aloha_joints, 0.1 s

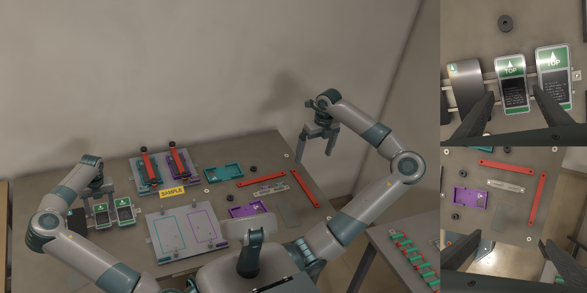R joints 5 130 18 103 136 -99 22, 397 -458 306, 0 2 -100, 0 -100 -2, 128. L joints 119 44 -121 90 111 -81 33, 649 333 51, 0 0 -100, -9 -100 0, 77. Torso joints 508. Base. Camera -544 415 1379, 68 -34 -65, -41 -91 5
[2.084, 0.771, -2.104, 1.565, 1.934, -1.417, 0.576, 0.60, 0.083, 2.271, 0.312, 1.791, 2.368, -1.722, 0.376, 1.00, 0.508, 0.000, 0.000, 0.000]

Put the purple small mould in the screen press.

[2.085, 0.771, -2.104, 1.567, 1.934, -1.416, 0.578, 0.60, 0.146, 2.221, 0.256, 1.805, 2.350, -1.729, 0.354, 1.00, 0.508, 0.000, 0.000, 0.000]
